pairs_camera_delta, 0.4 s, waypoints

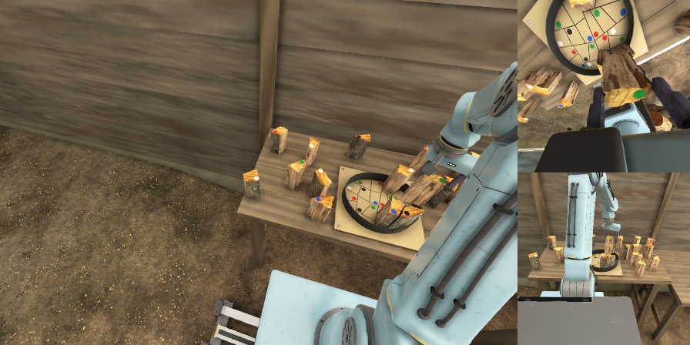R 456 -1 599, 0 62 78, 80 47 -37, 62. Base. Camera 733, 0 -62 -79

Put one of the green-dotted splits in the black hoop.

position x=+23 y=+2 z=+0 rotation rx=+0.0 ry=+1.2 rz=+0.9 grip=-10 | base forward=+0 left=+0 turn_left=+0.0
